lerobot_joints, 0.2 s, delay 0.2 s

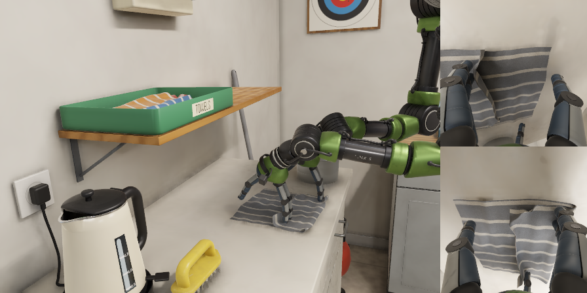R joints -49 -1 99 -40 -66 -124, 439 64 31, 19 0 -98, -98 1 -19, 126, tips 0 -75 146, 12 74 147, -12 74 146. L joints 8 -14 113 16 -47 161, 491 248 44, 24 -2 -97, 96 -11 24, 126, tips 0 75 145, 12 -74 147, -12 -74 146. Torso joints 760. Base. Camera 162 1137 482, 44 -86 -26, -89 -45 -5
{"right_j1.pos": -49.2, "right_j2.pos": -0.7, "right_j3.pos": 98.9, "right_j4.pos": -40.4, "right_j5.pos": -66.1, "right_j6.pos": -124.4, "right_grip.pos": 100, "right_thumb_x.pos": 0.0, "right_thumb_y.pos": -75.5, "right_thumb_z.pos": 145.5, "right_index_x.pos": 11.5, "right_index_y.pos": 74.1, "right_index_z.pos": 147.0, "right_middle_x.pos": -11.5, "right_middle_y.pos": 74.2, "right_middle_z.pos": 146.2, "left_j1.pos": 7.8, "left_j2.pos": -14.0, "left_j3.pos": 112.9, "left_j4.pos": 15.6, "left_j5.pos": -46.7, "left_j6.pos": 160.6, "left_grip.pos": 100, "left_thumb_x.pos": 0.0, "left_thumb_y.pos": 75.0, "left_thumb_z.pos": 145.2, "left_index_x.pos": 11.5, "left_index_y.pos": -73.7, "left_index_z.pos": 146.5, "left_middle_x.pos": -11.5, "left_middle_y.pos": -74.3, "left_middle_z.pos": 146.4, "t1.pos": 759.8, "forward.pos": 0.0, "left.pos": 0.0, "turn_left.pos": 0.0}

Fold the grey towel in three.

{"right_j1.pos": -49.2, "right_j2.pos": -0.7, "right_j3.pos": 98.8, "right_j4.pos": -40.6, "right_j5.pos": -65.9, "right_j6.pos": -124.2, "right_grip.pos": 100, "right_thumb_x.pos": 0.0, "right_thumb_y.pos": -75.4, "right_thumb_z.pos": 145.6, "right_index_x.pos": 11.5, "right_index_y.pos": 74.5, "right_index_z.pos": 146.6, "right_middle_x.pos": -11.5, "right_middle_y.pos": 75.0, "right_middle_z.pos": 145.6, "left_j1.pos": 7.3, "left_j2.pos": -10.2, "left_j3.pos": 109.6, "left_j4.pos": 14.7, "left_j5.pos": -47.6, "left_j6.pos": 161.6, "left_grip.pos": 100, "left_thumb_x.pos": 0.0, "left_thumb_y.pos": 75.0, "left_thumb_z.pos": 145.8, "left_index_x.pos": 11.5, "left_index_y.pos": -73.8, "left_index_z.pos": 146.5, "left_middle_x.pos": -11.5, "left_middle_y.pos": -73.4, "left_middle_z.pos": 146.3, "t1.pos": 759.7, "forward.pos": 0.0, "left.pos": -0.1, "turn_left.pos": 0.0}
